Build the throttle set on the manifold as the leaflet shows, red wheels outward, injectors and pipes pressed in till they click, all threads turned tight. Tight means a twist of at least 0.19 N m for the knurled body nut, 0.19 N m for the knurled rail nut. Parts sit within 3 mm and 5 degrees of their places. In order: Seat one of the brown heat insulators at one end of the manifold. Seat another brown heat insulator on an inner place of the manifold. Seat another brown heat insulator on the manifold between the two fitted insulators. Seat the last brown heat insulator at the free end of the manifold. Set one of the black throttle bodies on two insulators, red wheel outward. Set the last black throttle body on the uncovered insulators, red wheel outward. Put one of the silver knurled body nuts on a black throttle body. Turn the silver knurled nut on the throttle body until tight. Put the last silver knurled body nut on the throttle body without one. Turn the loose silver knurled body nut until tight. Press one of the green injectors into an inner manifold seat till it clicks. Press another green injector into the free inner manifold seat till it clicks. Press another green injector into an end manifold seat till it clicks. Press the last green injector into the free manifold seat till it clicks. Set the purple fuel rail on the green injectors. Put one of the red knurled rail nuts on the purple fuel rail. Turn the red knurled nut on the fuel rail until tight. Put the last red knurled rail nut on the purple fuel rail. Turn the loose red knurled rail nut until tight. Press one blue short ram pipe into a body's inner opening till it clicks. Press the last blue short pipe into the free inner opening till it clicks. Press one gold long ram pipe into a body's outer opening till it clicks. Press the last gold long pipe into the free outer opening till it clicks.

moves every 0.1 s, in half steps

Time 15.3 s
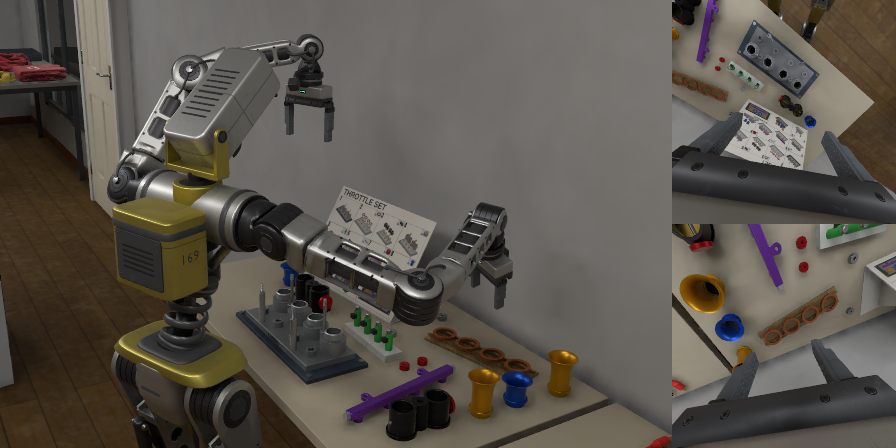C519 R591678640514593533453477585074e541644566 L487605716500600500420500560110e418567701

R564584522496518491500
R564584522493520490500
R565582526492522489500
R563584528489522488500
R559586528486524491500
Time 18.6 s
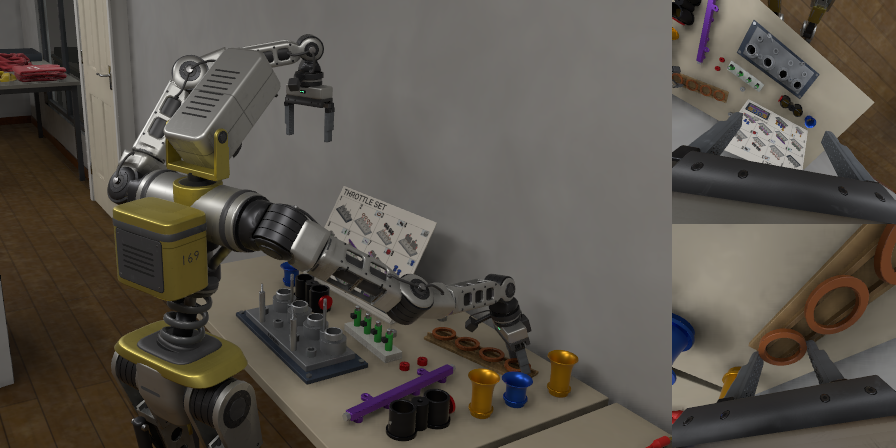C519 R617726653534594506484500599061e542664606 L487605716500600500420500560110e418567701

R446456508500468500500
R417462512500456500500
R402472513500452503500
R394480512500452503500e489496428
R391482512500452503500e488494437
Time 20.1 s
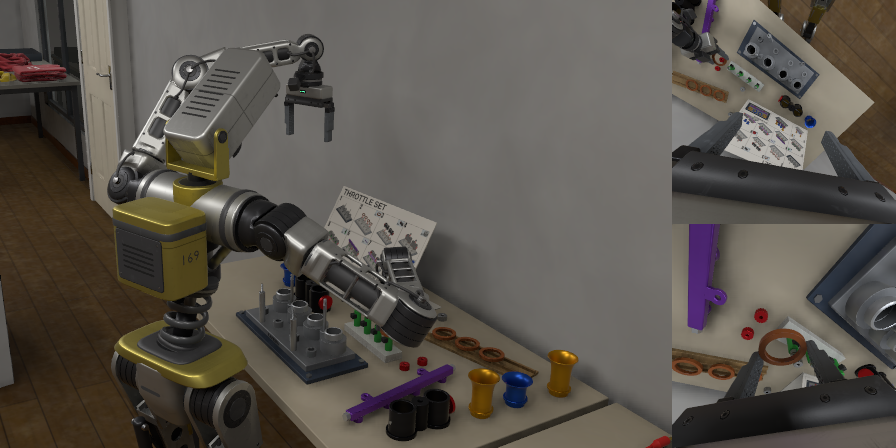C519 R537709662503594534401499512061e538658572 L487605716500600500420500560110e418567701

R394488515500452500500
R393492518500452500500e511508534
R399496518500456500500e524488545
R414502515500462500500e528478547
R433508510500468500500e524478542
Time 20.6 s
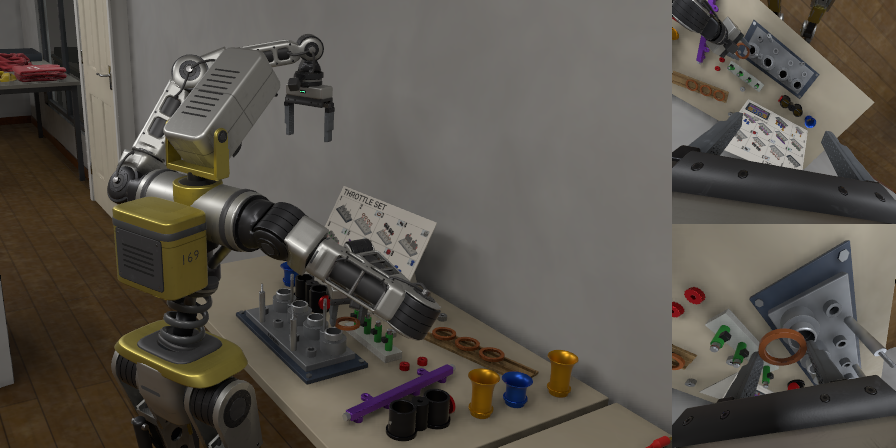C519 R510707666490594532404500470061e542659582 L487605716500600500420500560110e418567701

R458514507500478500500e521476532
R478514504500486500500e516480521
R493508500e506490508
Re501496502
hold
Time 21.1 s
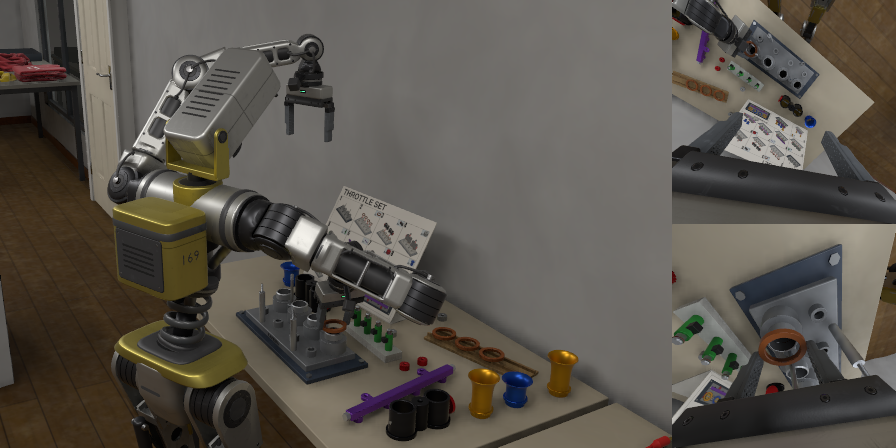C519 R504710667486594531409500459061e545655587 L487605716500600500420500560110e418567701

hold
hold
R500500500
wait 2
R498504501501500502500
R498506501504500502500
R500512500
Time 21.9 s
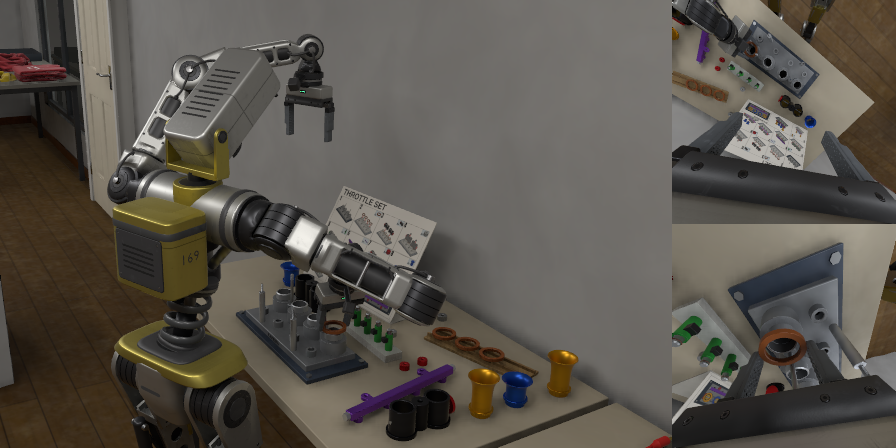C519 R504711668485594532409500459061e545655586 L487605716500600500420500560110e418567701

R499518498e502496499
R500522500
R501522502
R500518500
R500512500
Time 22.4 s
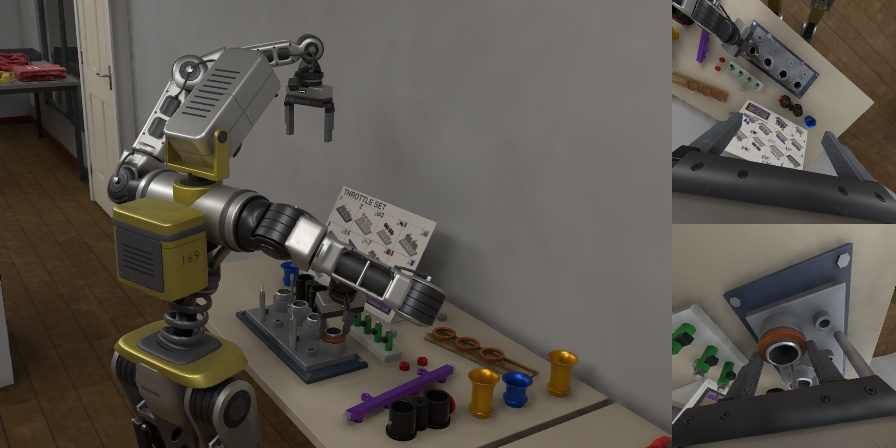C519 R504716667485594532409500459061e545655586 L487605716500600500420500560110e418567701

hold
hold
R500500500500500500514
hold
hold
hold
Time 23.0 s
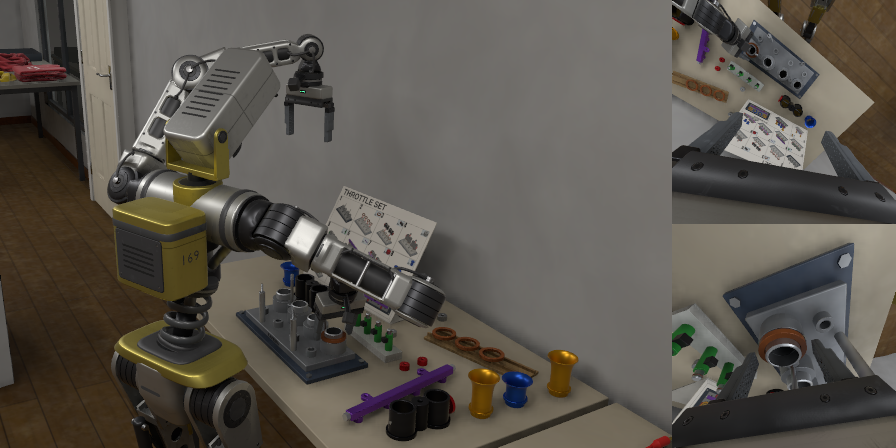C519 R504716667486594532409500459075e544656586 L487605716500600500420500560110e418567701

R500496500
R500480500
R503460500498502501500
R521444502496518501500
R545440504492534503500
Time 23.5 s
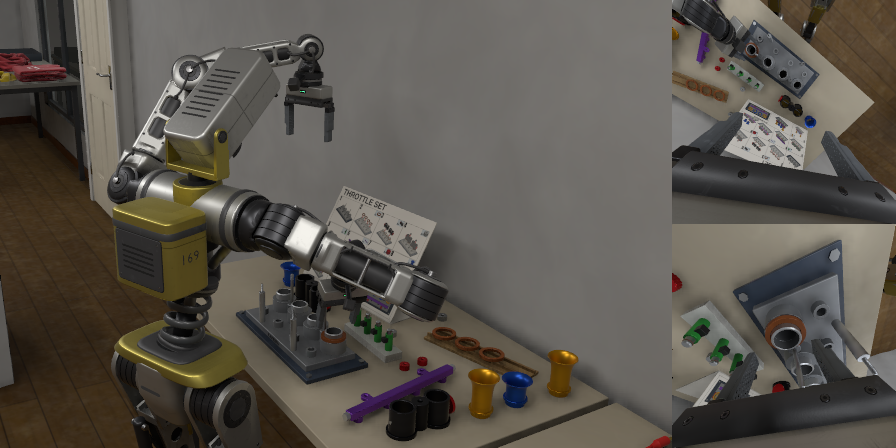C519 R507707668488594532405499468075e546653586 L487605716500600500420500560110e418567701

R573464510489544506500
R590494517488550507500
R596512525490550507500
R597518530493550508500
R594518532495552506500
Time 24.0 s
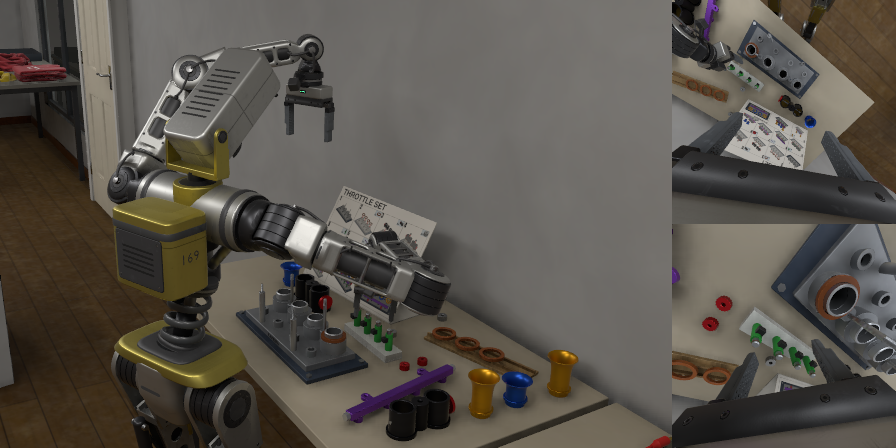C519 R531707674494596527401490514075e547650587 L487605716500600500420500560110e418567701

R592514536497554502500
R586508538498556501500
R583506538497556500500
R578504534496558498500
R572502533496558498500
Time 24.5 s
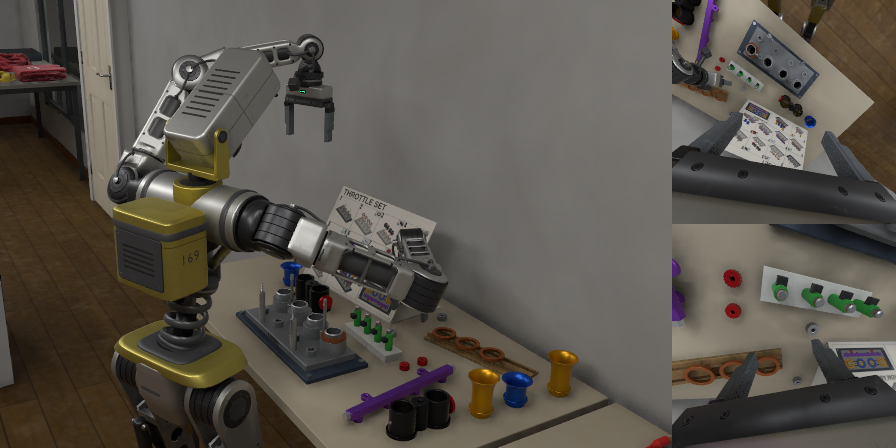C519 R554709683507597523422491562075e547653597 L487605716500600500420500560110e418567701

R567500532496558498500
R563500530495558496500
R556504525493558498500
R554506522493558500500
R549512518493558500500
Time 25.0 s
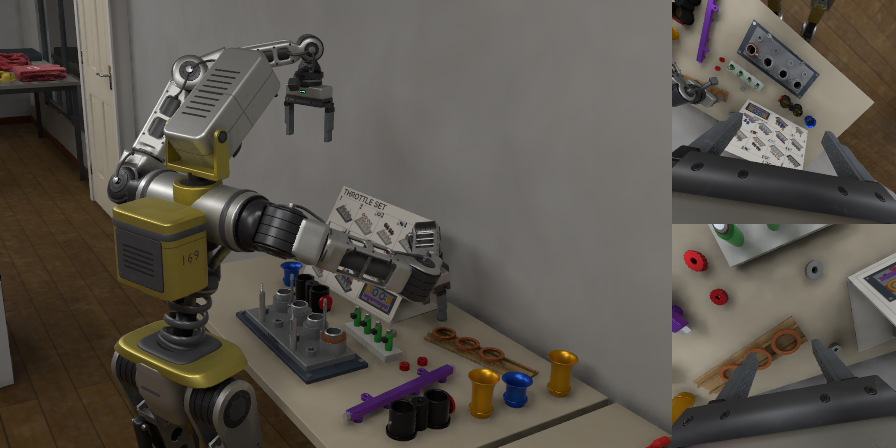C519 R570710690517598510467496594075e546654613 L487605716500600500420500560110e418567701

R545520516493558500500
R535530514494552502500
R527536510496542501500
R515538504497526500500
R506532501500514500500
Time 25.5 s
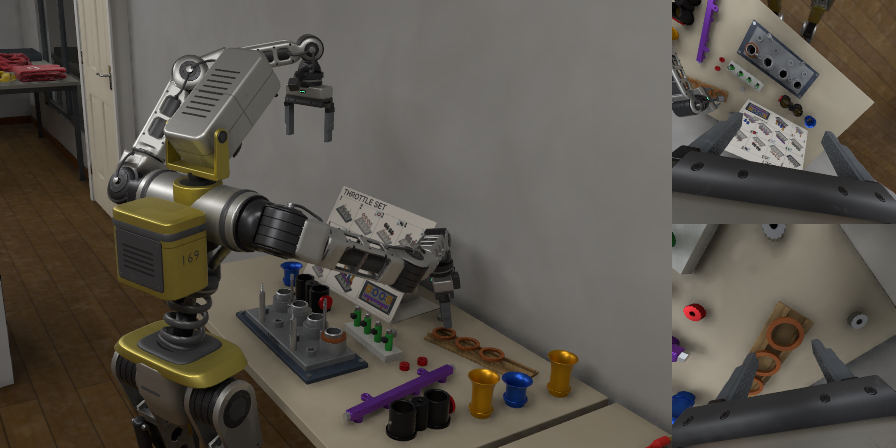C519 R577718693518598499504500600075e541655627 L487605716500600500420500560110e418567701

R502518499
R500506500
hold
hold
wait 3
R501512504
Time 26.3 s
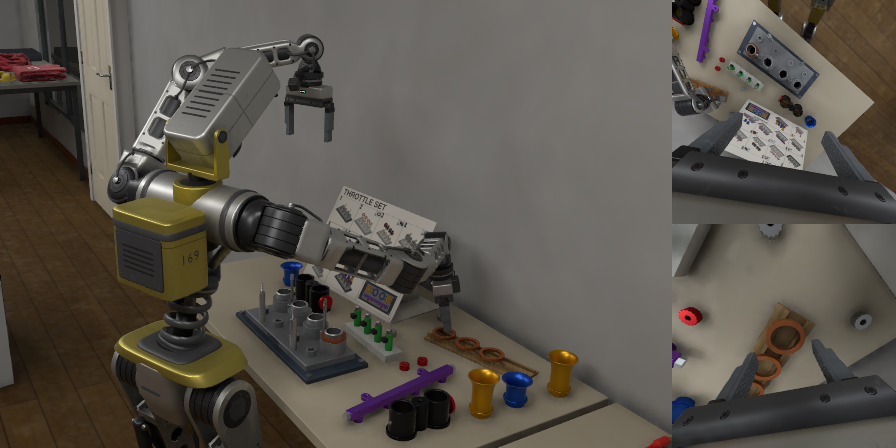C519 R577720693517598499505500600075e540656627 L487605716500600500420500560110e418567701

R500526507
R498534507
R498532501
R500524500
R502516499
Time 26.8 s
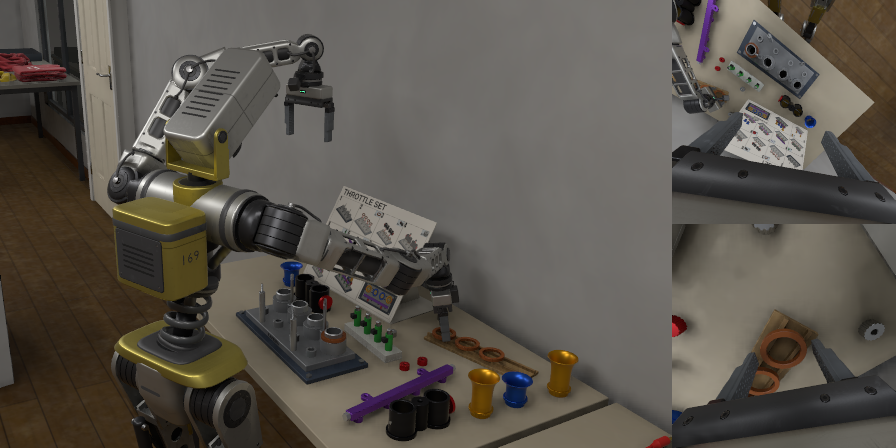C519 R577728694517598499505500600075e538658631 L487605716500600500420500560110e418567701

hold
R500502500
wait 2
R500500500500500500460
R500500500500500500460
R500500500500500500460
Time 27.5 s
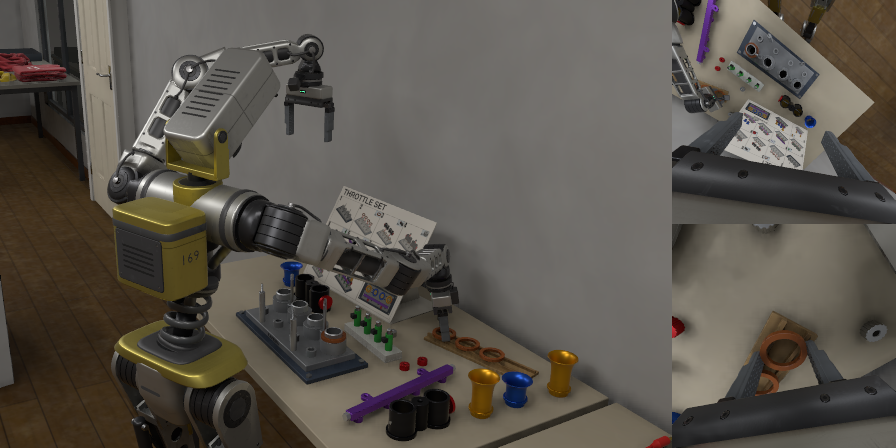C519 R577728694517598499505500600059e538659631 L487605716500600500420500560110e418567701

R500500500500500500490
R500488500500498500490
R500470500500496500490
R488446501503490500500
R466424505507476502500
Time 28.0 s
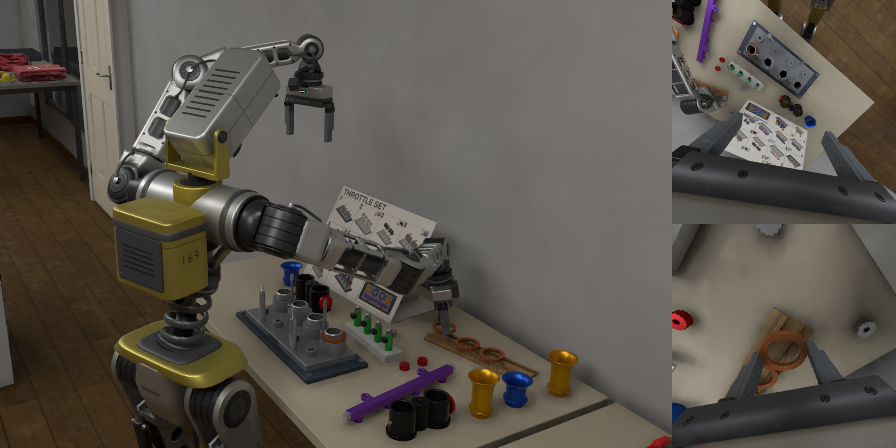C519 R576722694518598501501499600059e540657628 L487605716500600500420500560110e418567701

R441420504508466504500
R420432503510460503500
R405450504510458503500
R398464504507458502500
R394476505504458502500
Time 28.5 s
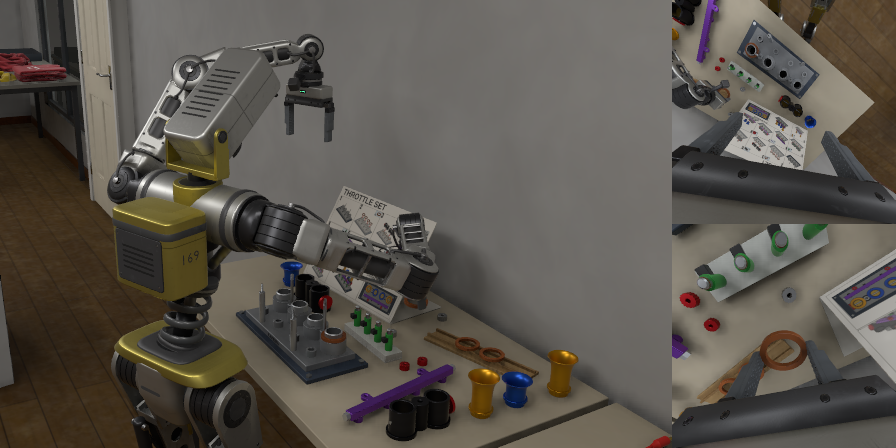C519 R555705695513598515466491594059e545654615 L487605716500600500420500560110e418567701

R391484504503456500500
R392488506501456502500
R390490507501458502500
R390492510500458500500
R391496512499458498500e484516535
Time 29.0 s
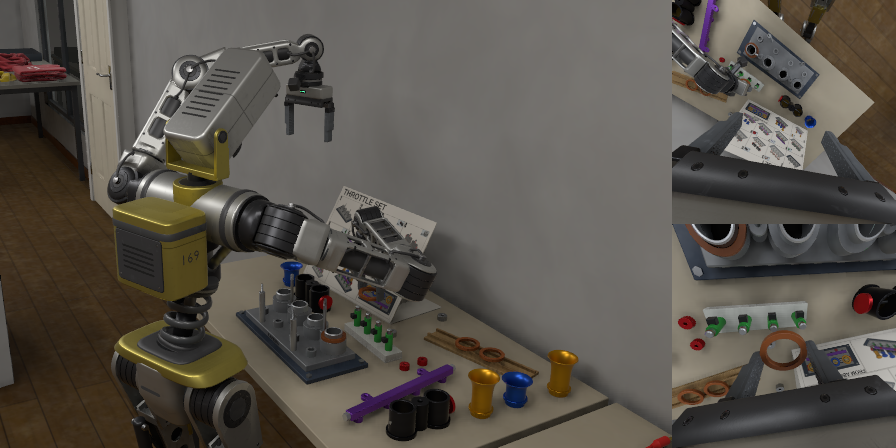C519 R525702697506598520432489573059e544656618 L487605716500600500420500560110e418567701

R392500513498458497500e478518544
R392502513496458495500
R395502516496458495500
R396508518496458495500
R404514519495462494500
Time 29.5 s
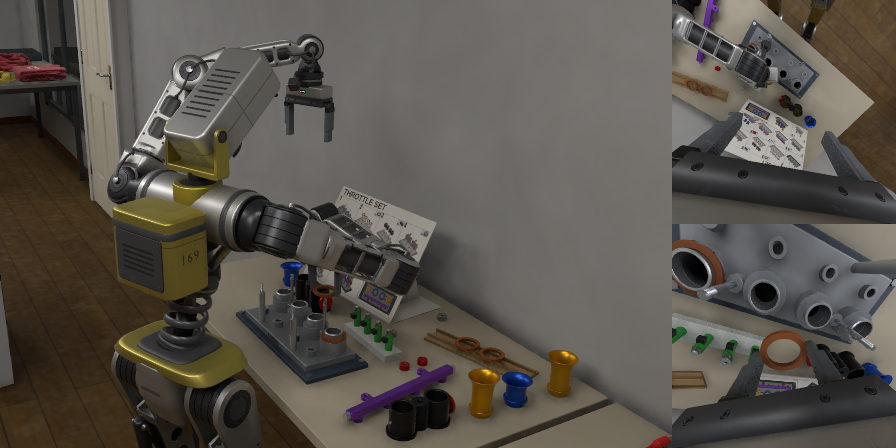C519 R496703701503598519409495540059e536659633 L487605716500600500420500560110e418567701

R420520520497466492500
R442524516498474494500
R467526510498484497500
R485520504500492500500
R496510501
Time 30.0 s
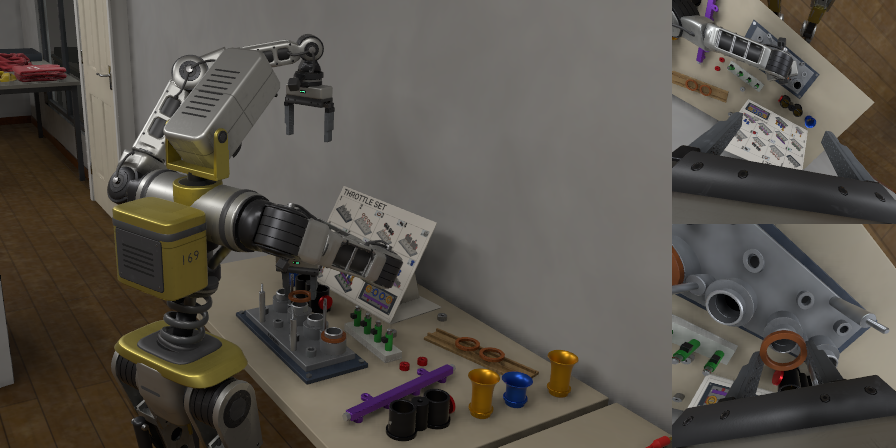C519 R483709705503598517402500521059e529661642 L487605716500600500420500560110e418567701

hold
hold
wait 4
R502508499499500498500
R500516497
R499518498
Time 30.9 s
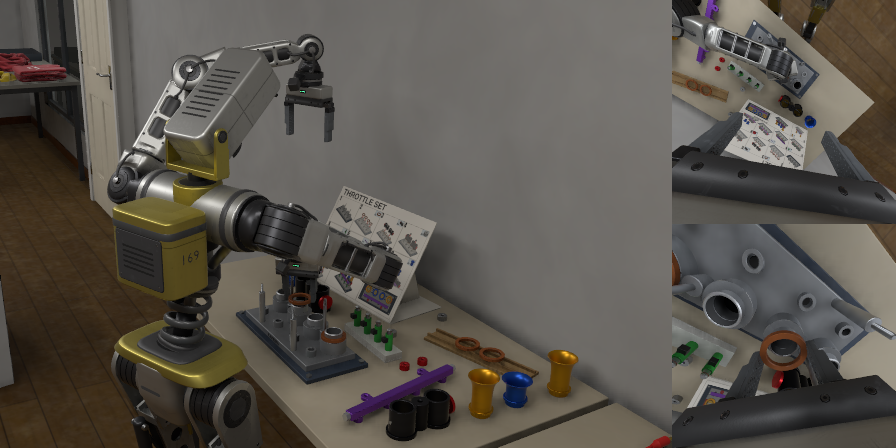C519 R483710704504598517402500521059e529661642 L487605716500600500420500560110e418567701

R499520498
R500522500e494514495
R502524499
R500518500
R500512500
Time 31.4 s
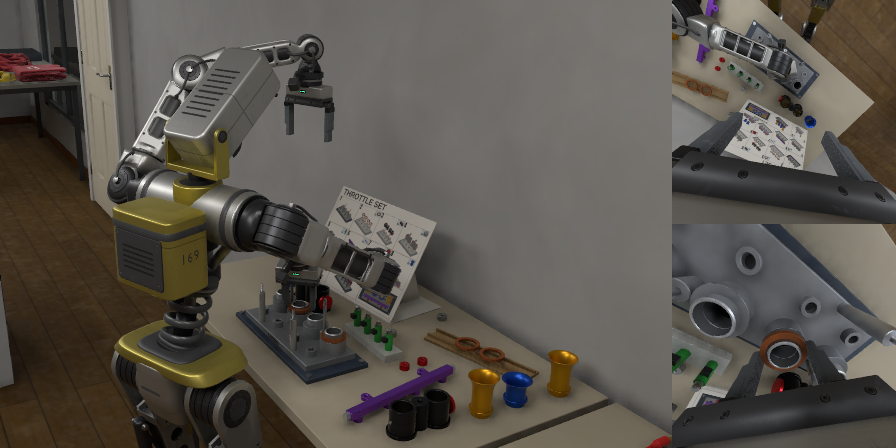C519 R483716704504598517402500521059e528664640 L487605716500600500420500560110e418567701

hold
hold
hold
R500500500500500500515
hold
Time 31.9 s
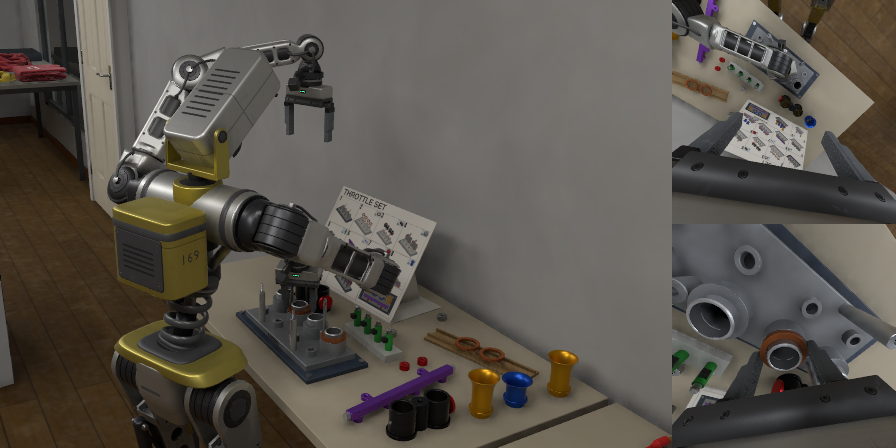C519 R483717704504598517402500521074e528664640 L487605716500600500420500560110e418567701

hold
hold
R500490500
R500470500
R510452487500510500500
R525442464500526503500
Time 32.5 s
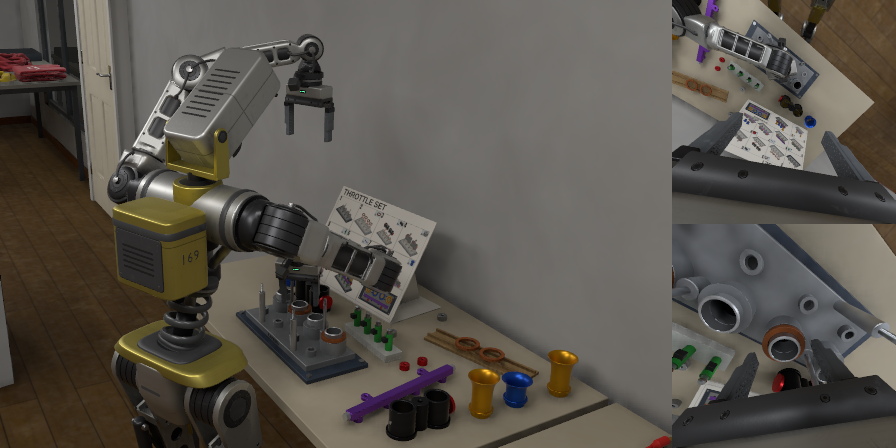C519 R483711703504598517403500523074e529662640 L487605716500600500420500560110e418567701

R545446444499538506500
R561458434499540506500e544496435
R575472436499540506500
R584484442500538503500
R590494450498536501500
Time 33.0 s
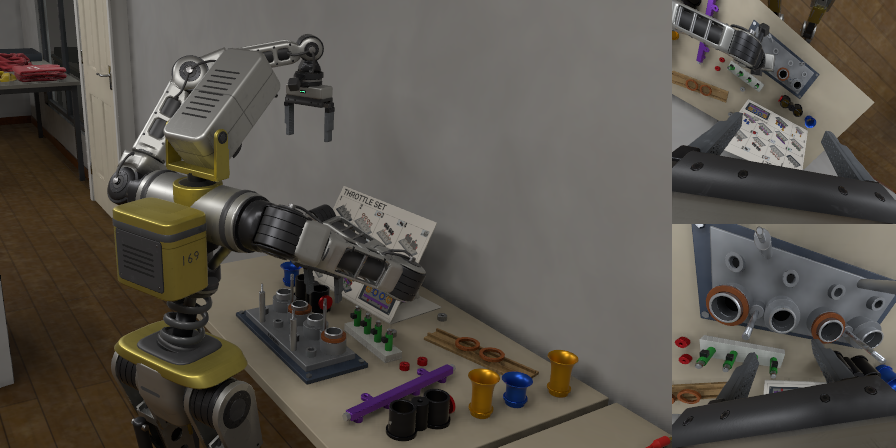C519 R501700687506599515417496556074e541659622 L487605716500600500420500560110e418567701

R594502455500534500500
R598506461499532498500
R599510466499530498500
R600516470499530496500
R601518474501530494500
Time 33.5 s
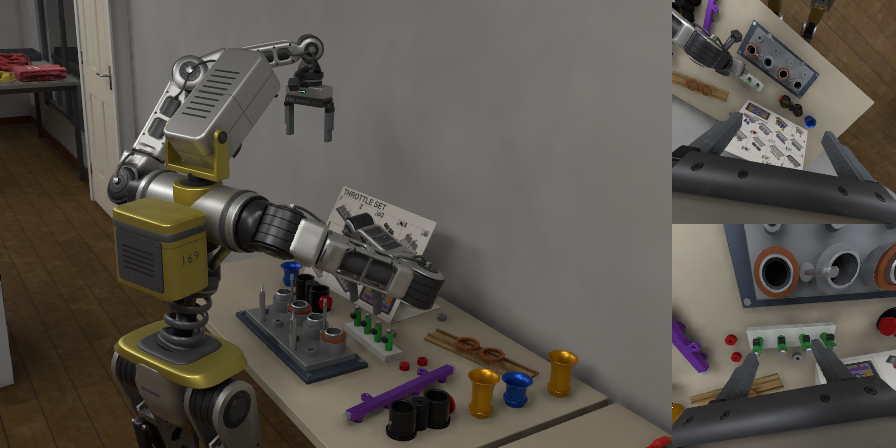C519 R527703677511599512438497578074e547654603 L487605716500600500420500560110e418567701

R603518480501532494500
R604520482499532496500
R602522483498530494500
R604522485500530493500
R603520488501532492500
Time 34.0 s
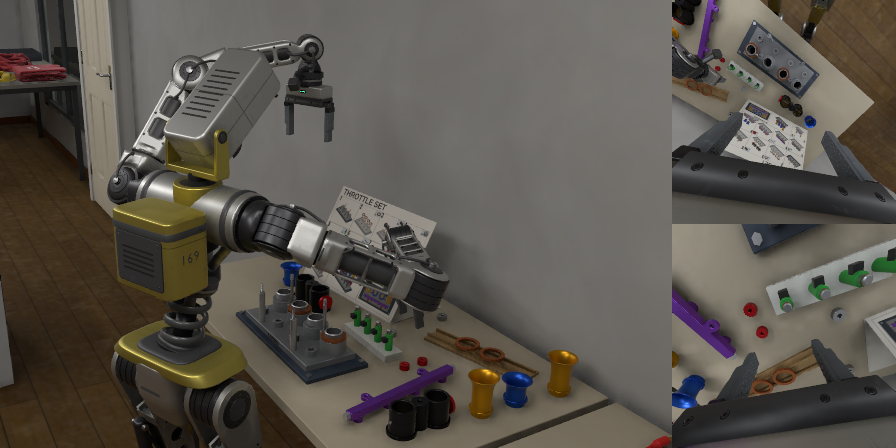C519 R555708672519598508463500593074e547652596 L487605716500600500420500560110e418567701

R603520488501532492500
R603520490500532493500
R603518490498534491500
R603516490500536490500
R603516490502538489500
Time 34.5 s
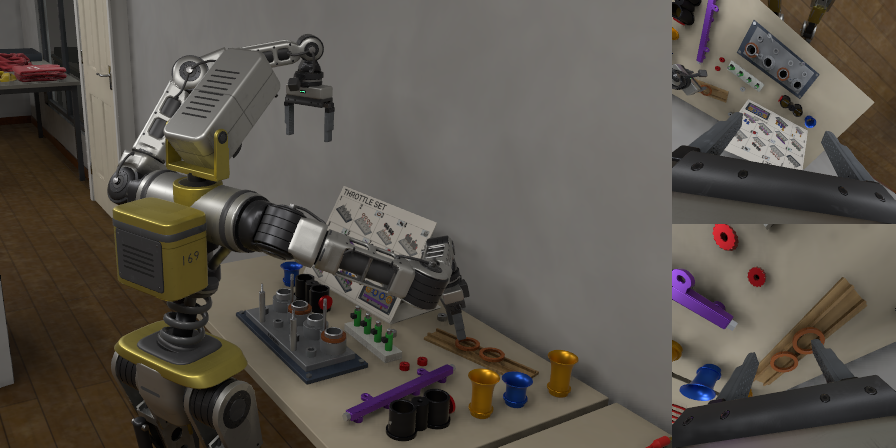C519 R583713669527596500494502600074e547652600 L487605716500600500420500560110e418567701

R597514490502538489500
R582514489500536490500
R560514493501530492500
R536518495501520494500
R519516498500510497500
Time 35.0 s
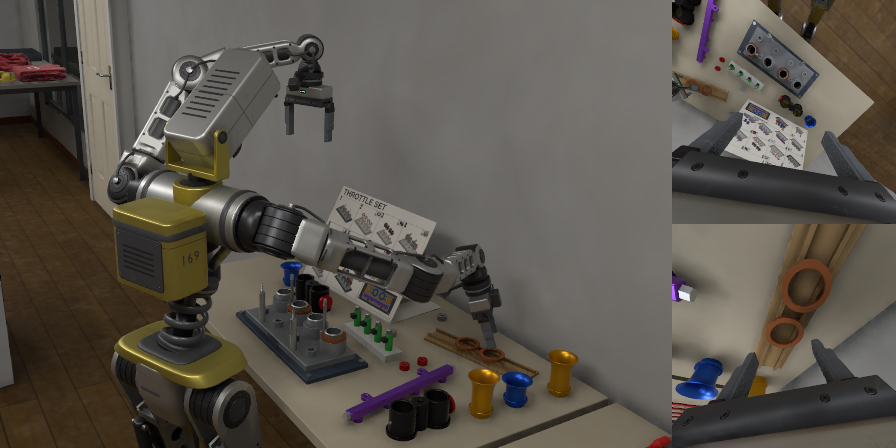C519 R602718666533594492524500597074e546653611 L487605716500600500420500560110e418567701

R506508501499504498500
hold
hold
hold
hold
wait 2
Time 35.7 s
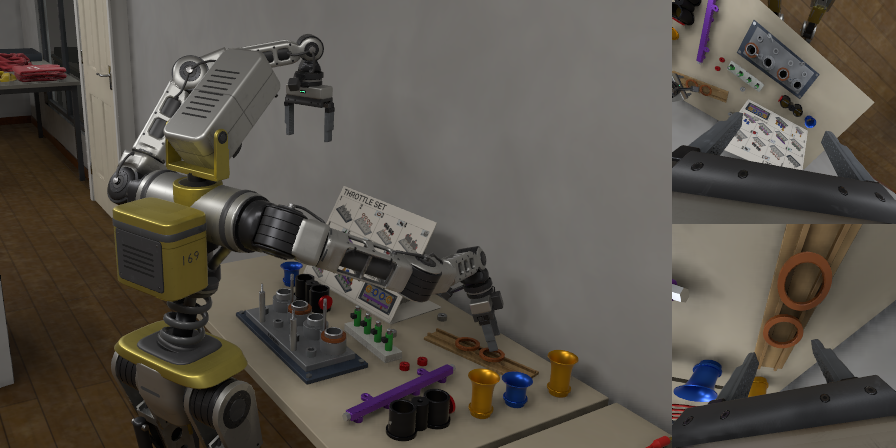C519 R603719666533594491525501597074e546654612 L487605716500600500420500560110e418567701

R501514502502500499500
R501528504503502500500
R501536504
R501534502
R500528500
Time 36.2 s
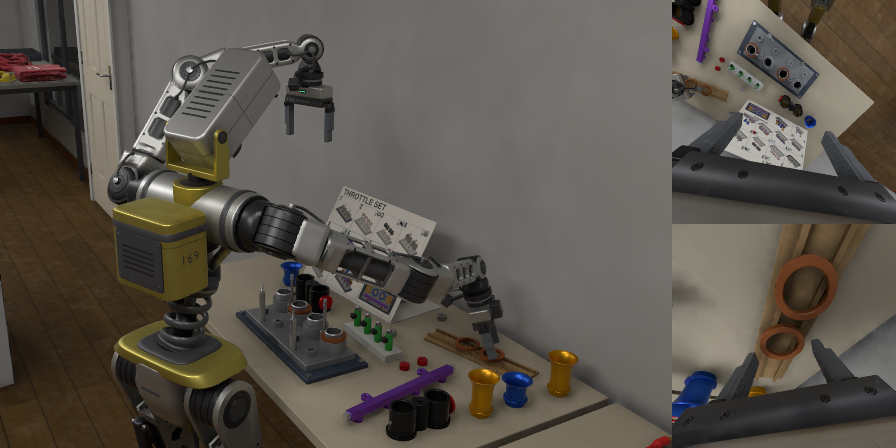C519 R603726667533594491526500596074e544656615 L487605716500600500420500560110e418567701

R500518500
hold
hold
hold
R500500500500500500460 L500500500500500500460
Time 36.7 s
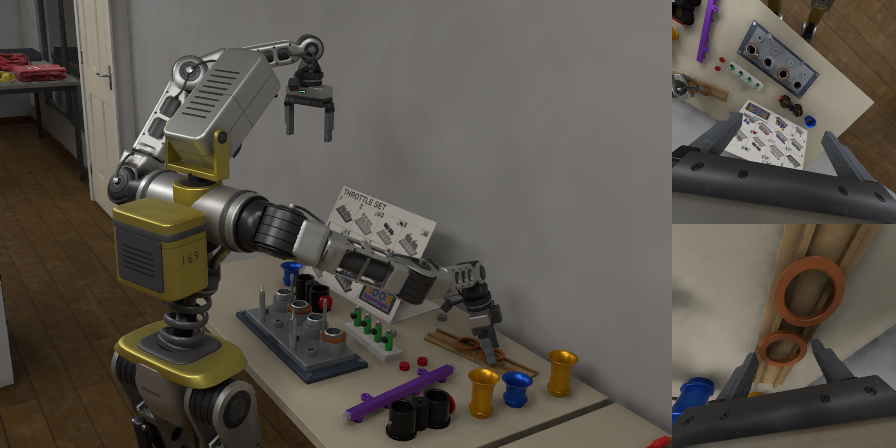C519 R603728667533594491526500596074e544657616 L487605716500600500420500560110e418567701

R500500500500500500460 L500500500500500500460
R500500500500500500460 L500500500500500500460
R498500501500500500490 L500500500500500500481
R500500500500500500490
R500500500500500500490
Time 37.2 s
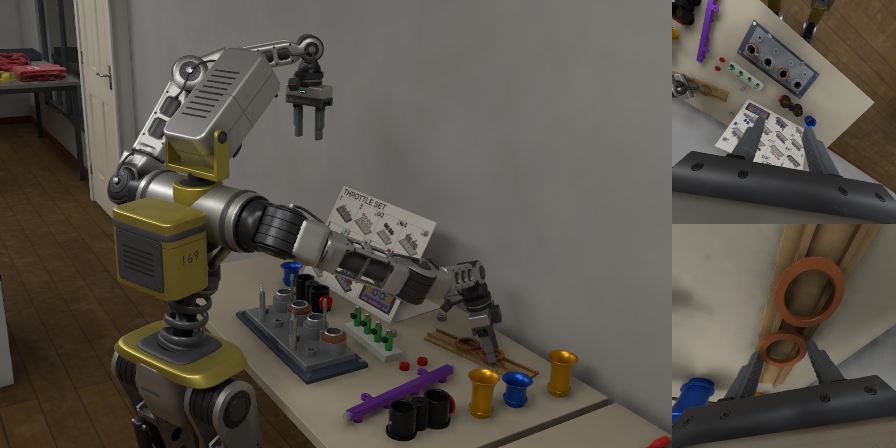C519 R603728667533594491526500597061e544657616 L487605716500600500420500560052e418567701

R497490500500498500500 L500510503500496500500
R494470502 L500530507500488500500
R472456509501494502500 L502558516499478498500
R436450521500488503500 L504584525497470500500e491520542
R410452530500486503500e505498464 L504600529496466501500e494534555
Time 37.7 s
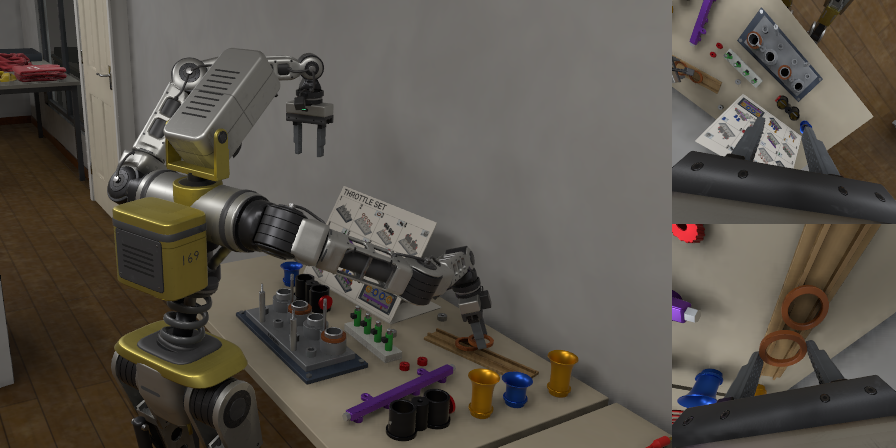C519 R594718670533594494520499598061e546654609 L487620720500600499410500544052e416569706

R401460534502486503500 L504604532497466500500e498538551
R398468534502488503500 L502604533498464501500e502544549
R396472535502492503500 L504602532497464502500e505546544
R395476536502494503500 L502602533496466501500e509552546
R393480538502496503500 L502602536497466502500e508554541
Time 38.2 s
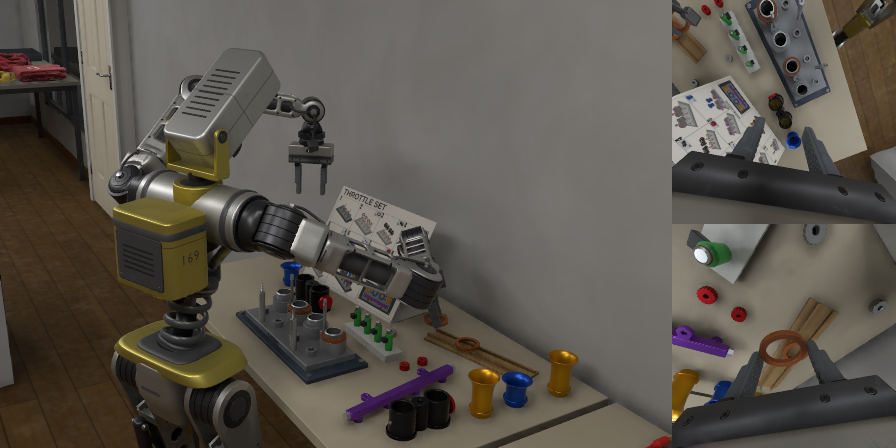C519 R566710679531595499511497599061e546656607 L488648729499600496401500513052e417582719

R393484538503496500500 L504602535498466501500e512560539
R395486536503496500500 L504602535498464501500
R394488535503498500500 L502602536498464501500e513562530
R392488533503500500500 L503602538501466502500e513566528
R393492530503500500500e484502555 L502604536501466502500e514570525
